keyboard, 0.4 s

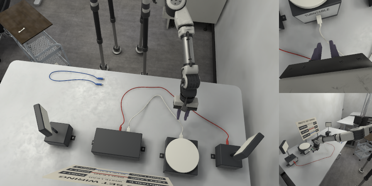R 228 1011 377, -5 91 -41, -99 0 12, 26. Base. Camera 1089, 1 89 45, 100 -1 0

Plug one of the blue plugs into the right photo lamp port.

B -20 -63 -0.1
